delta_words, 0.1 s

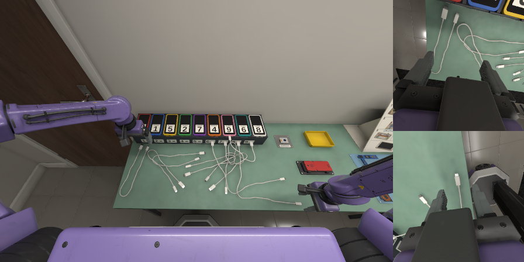R 458 674 111, 0 100 0, -4 0 -100, 52. L -258 564 338, 0 100 0, 100 0 0, 94. Base. Head 0 55. Camera 1542, 0 82 57, 100 0 0

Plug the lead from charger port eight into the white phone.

R left 1 down 5 away 1 tipaway 0 close 31 L right 0 B500500500
